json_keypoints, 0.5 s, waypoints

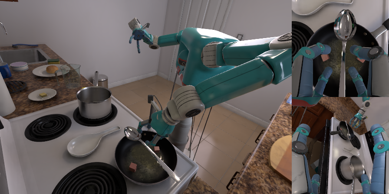R 392 -50 344, -33 86 -39, 93 36 2, 126, tips 0 -73 123, 72 0 123, 0 72 123, -72 0 123. L 304 563 153, 41 -25 -88, -3 -96 26, 50, tips 0 32 123, 32 0 123, 0 -31 123, -31 0 123. Camera 334 965 551, -1 -86 -52, -99 -5 10
{"right": {"points": [431.3, -153.6, 390.9, 324.0, -76.6, 343.3, 460.2, -23.8, 345.7], "thumb": [0.0, -72.5, 123.2], "index": [72.4, 0.0, 123.3], "middle": [0.0, 72.4, 123.3], "ring": [-72.4, 0.0, 123.3]}, "left": {"points": [254.1, 593.0, 257.6, 302.5, 529.1, 161.7, 304.7, 596.4, 143.4], "thumb": [0.0, 31.7, 123.1], "index": [31.6, 0.0, 123.1], "middle": [0.0, -31.5, 123.2], "ring": [-31.4, 0.0, 123.1]}}

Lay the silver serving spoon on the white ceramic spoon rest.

{"right": {"points": [431.2, -153.6, 391.0, 323.8, -76.6, 343.3, 460.0, -23.8, 345.8]}, "left": {"points": [250.0, 616.2, 244.6, 298.2, 533.3, 164.5, 305.4, 595.7, 134.5], "index": [31.4, 0.0, 123.1], "middle": [0.0, -31.6, 123.1], "ring": [-31.7, 0.0, 123.2]}}
